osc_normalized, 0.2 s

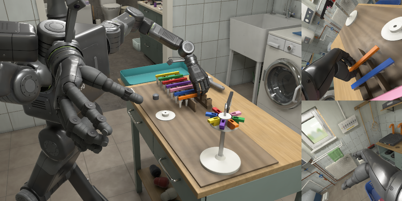R 420 -376 507, 91 4 -42, 8 -99 8, 96, tips 15 -12 123, 21 106 124, 4 106 125, -13 107 122, -28 104 102. L 287 569 78, 15 14 -98, -67 74 0, 20, tips 15 -29 124, 21 -64 125, 4 -63 125, -12 -63 122, -27 -65 110. Base. Camera 617 -690 724, -38 80 -47, 91 41 -3

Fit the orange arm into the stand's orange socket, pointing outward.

[0.000, 0.000, 0.000, 0.000, 0.000, 0.000, -1.00, 0.000, 0.000, 0.000, 0.000, 0.000, 0.000, 0.000, 0.000, 0.000, 0.000, 0.000, 0.000, 0.000, 0.000, 0.000, 0.003, 0.002, -0.016, 0.000, 0.000, 0.000, 0.74, 0.001, -0.013, 0.000, 0.000, 0.019, 0.000, -0.002, 0.019, 0.000, 0.000, 0.019, 0.000, 0.000, 0.019, 0.000, 0.000, 0.000, 0.000]
